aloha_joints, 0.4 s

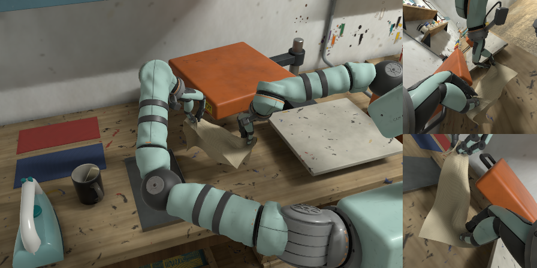R joints 128 14 -93 71 -113 83 -126, 516 160 135, -14 -2 -99, 98 13 -14, 1, tips 14 28 105, 18 42 105, 3 42 106. L joints 75 68 -25 76 147 -114 -5, 565 299 212, 1 -8 -100, -31 95 -8, 1, tips 13 -30 104, 18 -42 105, 3 -45 104. Torso joints 184. Camera -271 556 832, 75 -24 -61, -32 -95 -1
[1.301, 1.182, -0.431, 1.320, 2.558, -1.986, -0.090, 0.02, 0.013, -0.030, 0.104, 0.018, -0.042, 0.105, 0.003, -0.045, 0.104, 2.229, 0.248, -1.617, 1.235, -1.972, 1.454, -2.204, 0.02, 0.014, 0.028, 0.105, 0.018, 0.042, 0.105, 0.003, 0.042, 0.106, 0.184]

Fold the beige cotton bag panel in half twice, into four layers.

[1.484, 1.119, -0.492, 1.062, 2.516, -2.066, -0.083, 0.00, 0.013, -0.034, 0.102, 0.017, -0.039, 0.104, 0.003, -0.044, 0.104, 2.283, 0.188, -1.609, 1.180, -1.999, 1.438, -2.196, 0.00, 0.013, 0.031, 0.104, 0.018, 0.040, 0.105, 0.004, 0.042, 0.105, 0.184]
